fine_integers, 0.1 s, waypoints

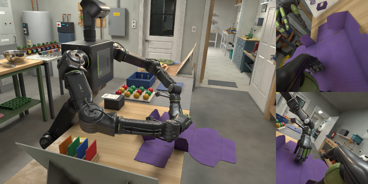R 542 -141 123, 2 57 -82, 27 79 56, 83, tips 15 -1 126, 21 94 128, 4 102 125, -13 101 122, -27 98 105. L 492 57 17, 0 -1 -100, -28 96 -1, 56, tips 14 -7 124, 22 -77 125, 5 -81 125, -12 -83 122, -27 -82 111. Base. Camera 594 -1028 617, -26 90 -34, 96 29 3
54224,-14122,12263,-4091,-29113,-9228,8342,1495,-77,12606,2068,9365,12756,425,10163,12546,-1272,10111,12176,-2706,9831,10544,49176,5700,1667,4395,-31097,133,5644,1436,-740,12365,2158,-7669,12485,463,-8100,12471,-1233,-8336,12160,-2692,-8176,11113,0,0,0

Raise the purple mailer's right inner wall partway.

51052,-18050,11273,-4297,-29571,-8411,8620,1493,-392,12433,2092,9701,12643,425,9685,12547,-1272,9708,12177,-2757,9648,10634,48970,5921,308,4454,-31064,-87,5540,1502,-1092,12392,2096,-8046,12488,402,-8145,12457,-1235,-8321,12158,-2780,-8578,10889,-17,-17,-3
